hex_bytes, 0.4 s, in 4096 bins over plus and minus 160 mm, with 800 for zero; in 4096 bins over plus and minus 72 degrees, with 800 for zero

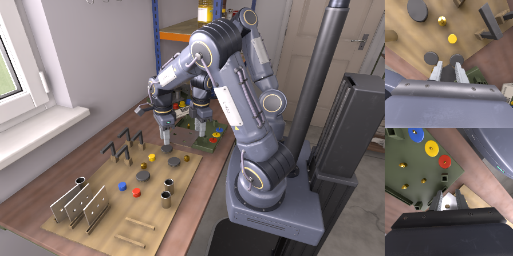R 40 526 794, -1 100 -1, 41 -1 -91, 32. L -98 522 730, 0 100 1, -41 0 91, 32. Base. Camera 1482, 1 54 84, 100 -2 0

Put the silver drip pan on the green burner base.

B0F4D97E28097F8826BCC4FDB5B81F8027F281BBB9800800800
